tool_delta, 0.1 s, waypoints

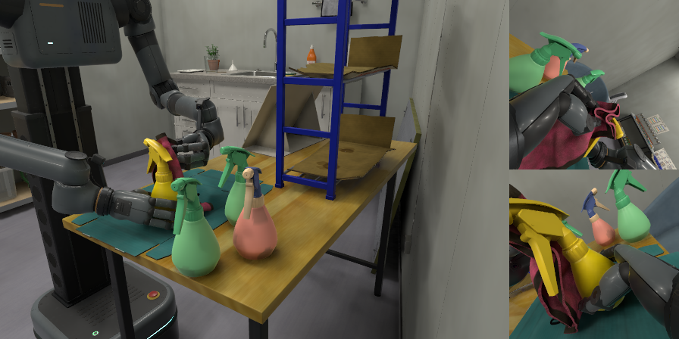R -204 367 789, 65 34 68, 72 2 -69, 74, tips 18 2 124, 27 90 125, 6 95 125, -17 93 121. L -199 240 798, -73 -1 -69, -68 -14 72, 1, tips 13 -30 122, 23 -47 124, 6 -48 125, -12 -44 119. Base. Camera 413, 0 34 94, 100 1 0

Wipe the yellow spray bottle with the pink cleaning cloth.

R499499502500499500485t501538497i498478499m500486499r500494500 L501498501500500500499t508466486i498519490m500510495r500499501 B500500500
